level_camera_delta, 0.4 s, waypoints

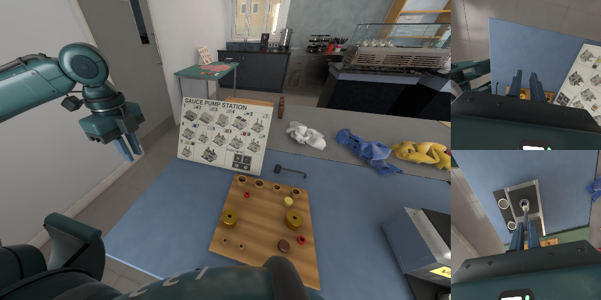R 572 178 150, 1 100 1, 34 -1 94, 9. L -245 257 305, 0 100 0, 34 0 94, 17. Base. Camera 518, 0 63 78, 100 0 0

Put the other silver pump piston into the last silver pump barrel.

R495516498500499499491 L500500499 B500500500
